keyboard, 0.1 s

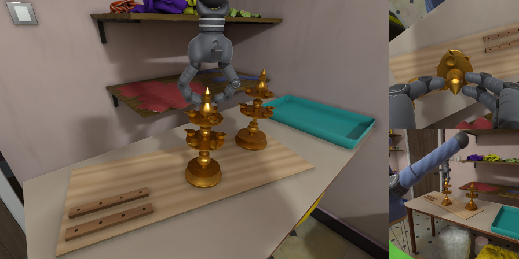R 40 199 512, 0 100 0, -100 0 -8, 36, tips 0 -29 158, 15 30 159, -15 27 160. Camera 478, 1 49 87, 100 -2 0

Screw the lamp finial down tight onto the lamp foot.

> x2
